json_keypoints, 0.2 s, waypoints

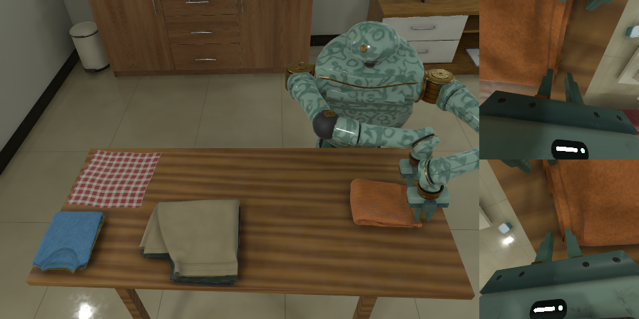R 472 188 792, 7 11 -99, 9 -99 -11, 24. L 583 201 791, -1 10 -99, -8 99 10, 24. Base. Camera 1421 -144 1827, -68 -19 -70, -21 98 -7
{"right": {"points": [464.1, 175.1, 910.7, 470.2, 210.4, 794.1, 474.2, 166.6, 789.4]}, "left": {"points": [584.7, 188.4, 910.1, 581.1, 222.2, 793.0, 584.7, 179.0, 788.5]}, "base": [0.0, 0.0, 0.000]}

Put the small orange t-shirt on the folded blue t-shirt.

{"right": {"points": [463.7, 181.5, 920.7, 468.8, 222.7, 806.0, 473.1, 179.3, 799.1]}, "left": {"points": [584.3, 194.4, 920.4, 579.9, 233.9, 805.1, 583.5, 191.0, 798.5]}, "base": [0.0, 0.2, 0.000]}
